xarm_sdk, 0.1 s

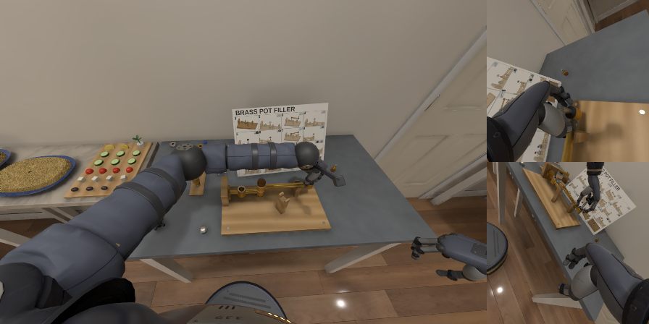R 300 -460 111, 1 0 -100, 71 71 0, 36, tips 14 21 124, 24 73 126, 6 73 125, -10 40 66, -21 39 59. L 531 -183 103, 0 0 -100, -74 68 0, 33, tips 15 -23 124, 24 -70 125, 6 -71 125, -10 -41 61, -22 -40 56. Base. Camera 128 12 608, 67 11 -73, 16 -99 0
right.set_servo_cartesian([300.3, -460.3, 110.6, 179.8, 0.2, 134.9])
right.set_gripper_position(322)
right.move_thumb(14.4, 21.3, 124.1)
right.move_index(23.6, 72.5, 125.5)
right.move_middle(6.0, 72.9, 125.4)
right.move_ring(-9.9, 40.1, 65.8)
right.move_little(-21.2, 39.4, 59.1)
left.set_servo_cartesian([531.1, -183.3, 103.0, -179.9, 0.3, -132.5])
left.set_gripper_position(292)
left.move_thumb(14.6, -22.7, 124.1)
left.move_index(23.7, -70.3, 125.1)
left.move_middle(5.9, -70.9, 125.1)
left.move_ring(-10.2, -40.8, 61.3)
left.move_little(-21.6, -39.6, 56.1)
base.move(0.0, 0.0, 0.0)

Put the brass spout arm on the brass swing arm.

right.set_servo_cartesian([300.3, -460.0, 110.7, 179.8, 0.2, 134.9])
right.move_thumb(14.2, 21.3, 124.0)
right.move_index(24.4, 72.4, 125.7)
right.move_middle(6.0, 72.8, 125.4)
right.move_ring(-10.0, 39.8, 66.2)
right.move_little(-20.9, 39.5, 59.2)
left.set_servo_cartesian([531.1, -183.5, 103.2, -179.9, 0.3, -132.5])
left.set_gripper_position(295)
left.move_thumb(14.8, -22.5, 124.2)
left.move_index(23.6, -70.4, 125.0)
left.move_middle(5.9, -71.8, 125.0)
left.move_ring(-10.1, -40.6, 63.5)
left.move_little(-20.9, -39.5, 57.3)
